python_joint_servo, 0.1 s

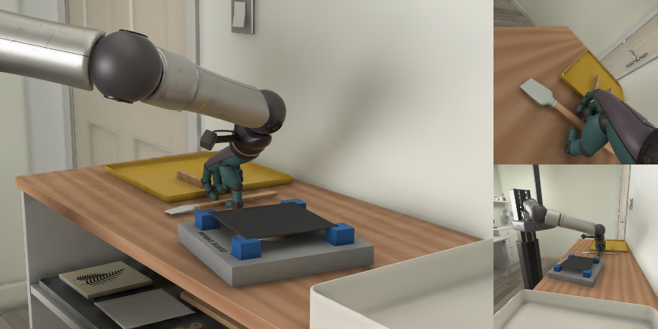R joints 22 99 75 69 -50 63 -92, 534 232 -3, 2 10 -99, -53 84 7, 20, tips 17 22 106, 17 69 108, 6 44 71, -10 40 62, -22 40 56. Torso joints 794. Base. Camera 455 -1273 419, 8 97 -22, 100 -8 0
arm.servo_j([0.380, 1.732, 1.304, 1.202, -0.870, 1.094, -1.609])
arm.gripper.move(0.020)
arm.move_thumb(0.017, 0.022, 0.106)
arm.move_index(0.017, 0.069, 0.108)
arm.move_middle(0.006, 0.044, 0.071)
arm.move_ring(-0.010, 0.040, 0.062)
arm.move_little(-0.022, 0.040, 0.056)
torso.move(0.794)
base.move(0.000, 0.000, 0.000)

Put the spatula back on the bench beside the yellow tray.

arm.servo_j([0.380, 1.734, 1.304, 1.200, -0.869, 1.094, -1.611])
arm.move_thumb(0.016, 0.021, 0.106)
arm.move_index(0.017, 0.068, 0.108)
arm.move_middle(0.006, 0.043, 0.074)
arm.move_ring(-0.010, 0.041, 0.065)
arm.move_little(-0.022, 0.040, 0.059)
